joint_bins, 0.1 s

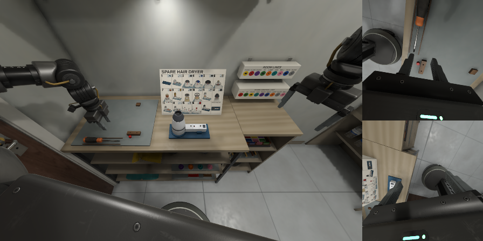R joints 141 35 -133 110 -68 34 -157, 485 -310 341, 0 0 -100, -73 -69 0, 110. L joints 117 65 -132 108 -70 6 -128, 440 489 136, 0 0 -100, 98 22 0, 44. Torso joints 747. Base. Camera 126 16 640, 64 14 -76, 21 -98 0

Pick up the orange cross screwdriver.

128 128 128 128 128 128 128 255 128 138 129 121 125 126 112 102 128 128 128 128
